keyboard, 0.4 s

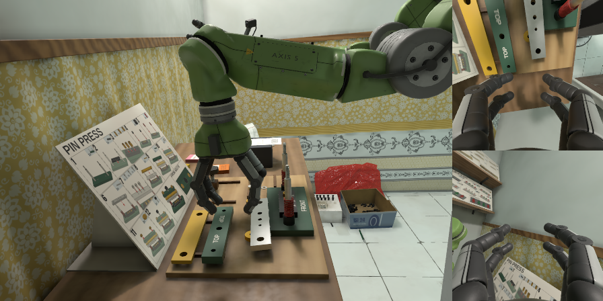R -57 -18 860, -71 -43 -56, -51 -23 83, 55, tips 18 -35 147, 18 35 147, -18 35 147, -18 -35 146. L -13 274 551, 7 100 -3, 96 -7 -26, 48, tips 18 32 146, 18 -32 147, -18 -32 146, -18 32 147. Base. Camera 420, -3 31 95, 100 9 0

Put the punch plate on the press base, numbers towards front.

R> d23 f25 s20 i11 q8 j7 L> d2 f4 w15 q1
